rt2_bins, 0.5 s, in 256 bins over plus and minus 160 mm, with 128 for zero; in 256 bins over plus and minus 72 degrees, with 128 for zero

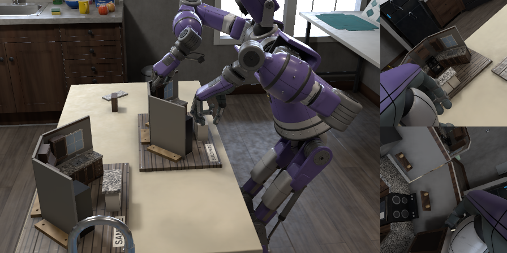R 459 -80 191, 30 -30 -90, 72 69 1, 28, tips 15 17 124, 15 75 125, 6 45 63, -10 43 55. L 345 430 287, 0 0 -100, -98 17 0, 21, tips 14 -29 124, 24 -65 125, 7 -65 126, -10 -40 66. Base. Camera 540 1555 831, -11 -89 -44, -99 12 1

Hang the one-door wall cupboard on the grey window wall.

0 128 128 151 128 128 128 158 128 123 128 128 134 128 128 127 133 128 127 133 128 128 128 128 128 128 199 128 128 128 128 128 128 128 128 128 128 128 128 128 128 128
